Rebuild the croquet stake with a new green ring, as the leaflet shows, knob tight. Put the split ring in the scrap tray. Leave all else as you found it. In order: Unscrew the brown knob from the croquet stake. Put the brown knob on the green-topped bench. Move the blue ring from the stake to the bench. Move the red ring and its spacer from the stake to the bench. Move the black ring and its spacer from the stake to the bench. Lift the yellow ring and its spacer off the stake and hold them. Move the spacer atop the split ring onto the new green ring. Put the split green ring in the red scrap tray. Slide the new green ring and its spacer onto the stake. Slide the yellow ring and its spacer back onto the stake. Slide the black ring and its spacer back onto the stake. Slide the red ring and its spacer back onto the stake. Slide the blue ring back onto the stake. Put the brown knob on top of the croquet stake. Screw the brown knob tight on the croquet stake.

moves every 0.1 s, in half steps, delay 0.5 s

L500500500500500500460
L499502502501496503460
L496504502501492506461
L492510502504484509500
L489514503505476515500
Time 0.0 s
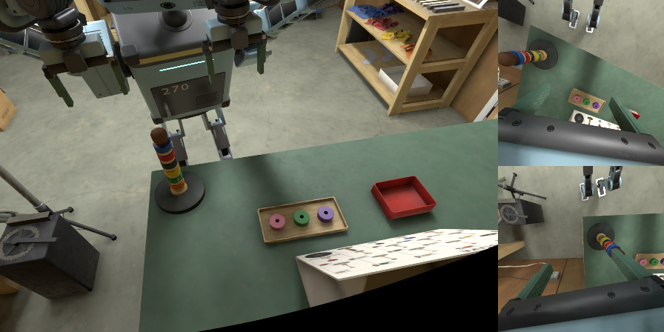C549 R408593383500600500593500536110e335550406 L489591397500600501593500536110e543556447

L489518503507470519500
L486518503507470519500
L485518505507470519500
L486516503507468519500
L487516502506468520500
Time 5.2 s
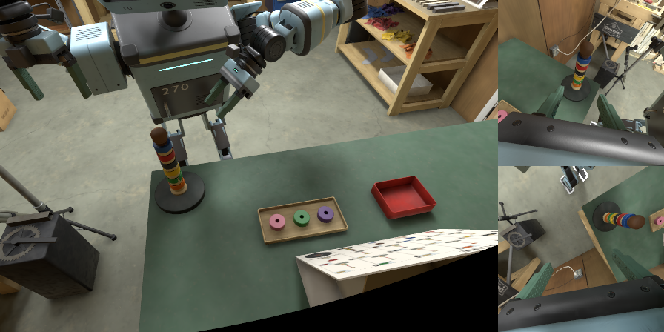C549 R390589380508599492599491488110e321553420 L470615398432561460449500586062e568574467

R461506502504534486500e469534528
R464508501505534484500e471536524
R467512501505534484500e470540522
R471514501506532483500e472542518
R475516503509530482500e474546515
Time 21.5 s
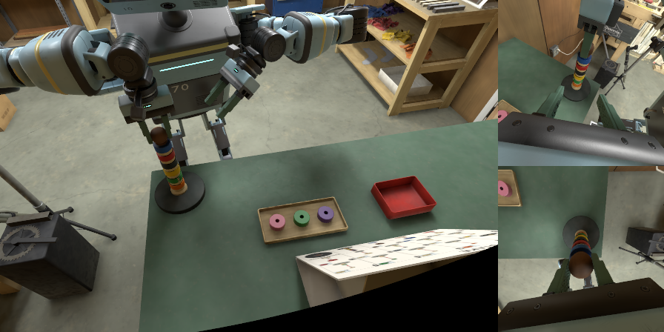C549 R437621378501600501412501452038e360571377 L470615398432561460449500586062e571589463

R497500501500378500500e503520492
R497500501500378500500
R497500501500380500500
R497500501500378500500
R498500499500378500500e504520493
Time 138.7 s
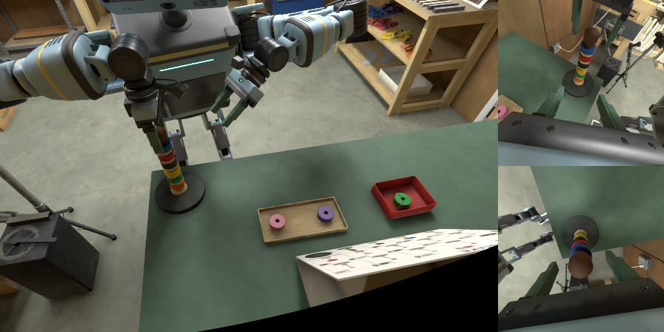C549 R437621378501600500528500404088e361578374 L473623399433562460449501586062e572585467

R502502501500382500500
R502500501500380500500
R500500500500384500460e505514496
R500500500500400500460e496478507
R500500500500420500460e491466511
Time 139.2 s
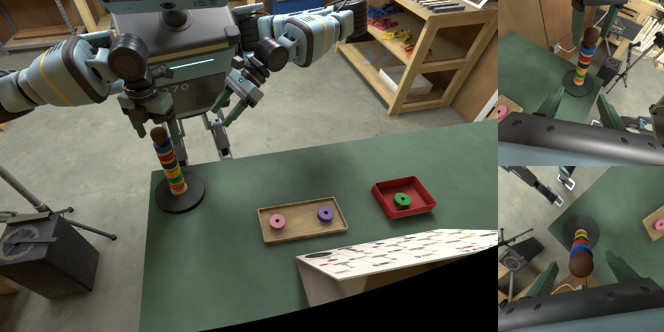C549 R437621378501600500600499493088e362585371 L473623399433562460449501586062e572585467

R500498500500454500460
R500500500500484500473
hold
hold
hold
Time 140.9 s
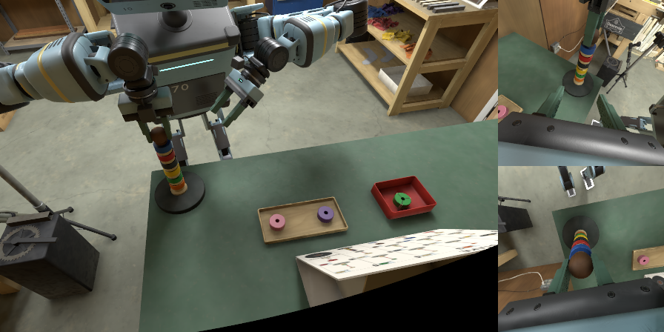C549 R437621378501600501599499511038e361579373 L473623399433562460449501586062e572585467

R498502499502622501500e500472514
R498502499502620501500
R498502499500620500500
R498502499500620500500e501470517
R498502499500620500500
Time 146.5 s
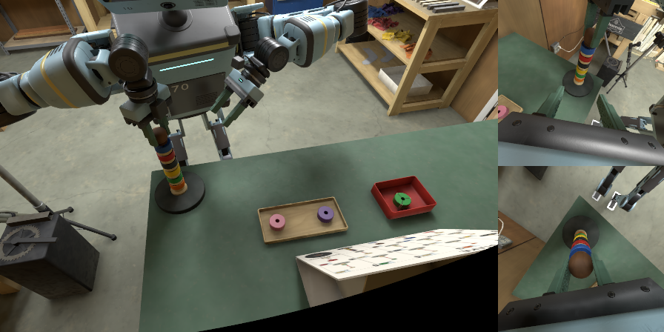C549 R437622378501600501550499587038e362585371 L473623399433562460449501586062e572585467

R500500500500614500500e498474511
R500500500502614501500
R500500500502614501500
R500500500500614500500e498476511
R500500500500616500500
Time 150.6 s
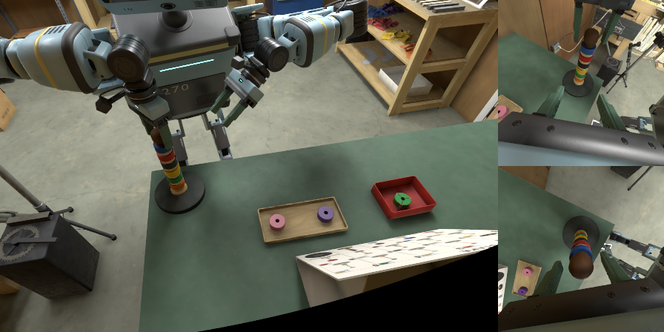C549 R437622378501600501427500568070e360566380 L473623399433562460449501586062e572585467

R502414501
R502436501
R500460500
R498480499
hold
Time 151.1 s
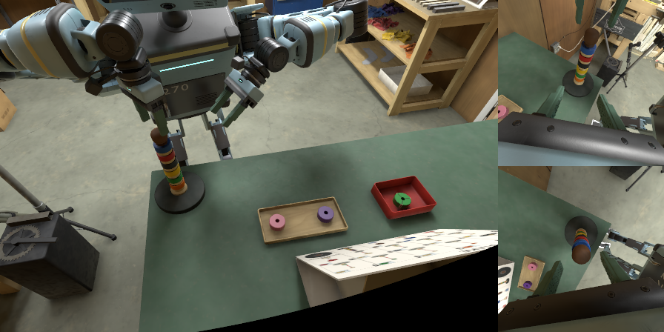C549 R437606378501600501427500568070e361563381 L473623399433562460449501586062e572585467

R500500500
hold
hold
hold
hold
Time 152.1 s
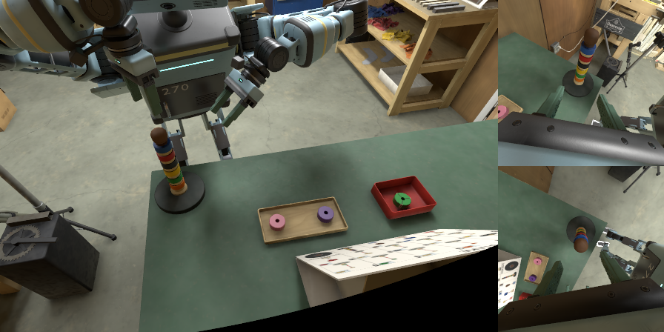C549 R437596378501600501427500568070e362560383 L473623399433562460449501586062e572585467

hold
hold
hold
hold
hold
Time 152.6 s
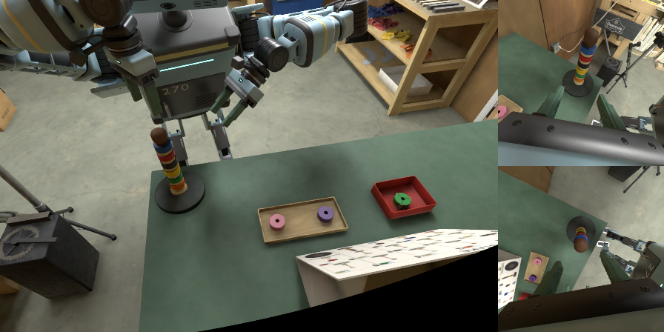C549 R437596378501600501427500568070e362560383 L473623399433562460449501586062e572585467

done
